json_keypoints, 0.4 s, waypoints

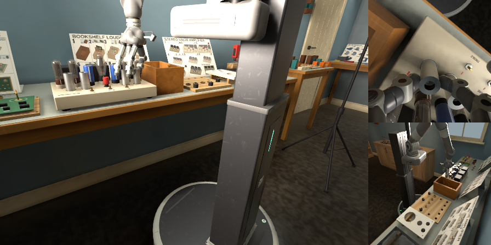R 453 69 945, -2 3 -100, -30 95 3, 24, tips 0 -25 175, 30 94 176, 0 22 177, -30 95 176. Base. Camera -289 625 1086, 57 -71 -41, -77 -64 4
{"arm": {"points": [454.6, 66.3, 1064.8, 459.2, 48.5, 944.2, 446.1, 90.5, 945.5], "thumb": [0.0, -25.0, 174.6], "index": [30.3, 94.5, 175.8], "middle": [0.0, 22.3, 177.1], "ring": [-30.3, 95.2, 176.4]}, "base": [0.0, 0.0, 0.000]}

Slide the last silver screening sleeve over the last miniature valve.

{"arm": {"points": [454.3, 66.3, 1053.5, 456.8, 55.5, 933.1, 448.1, 83.3, 934.0], "thumb": [0.0, 4.8, 160.6], "middle": [0.0, -23.8, 151.2], "ring": [-30.3, 95.1, 176.4]}, "base": [0.2, -0.1, 0.000]}
